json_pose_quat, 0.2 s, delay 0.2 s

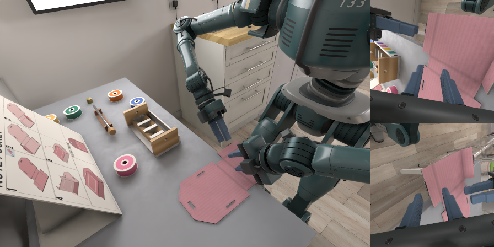R 328 -90 812, 1 71 -70, 1 70 71, 36. L 379 22 831, 4 -71 -70, -3 70 -71, 32. Camera 677 289 1293, -38 -68 -63, -84 54 -9
{"right": {"position": [0.328, -0.090, 0.812], "rotation": [0.004, 0.005, 0.923, 0.386], "gripper": 0.036}, "left": {"position": [0.379, 0.022, 0.831], "rotation": [0.012, -0.021, 0.923, -0.385], "gripper": 0.032}}

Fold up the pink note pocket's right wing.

{"right": {"position": [0.326, -0.072, 0.794], "rotation": [0.001, 0.007, 0.924, 0.383]}, "left": {"position": [0.379, 0.024, 0.806], "rotation": [0.014, -0.025, 0.923, -0.385]}}
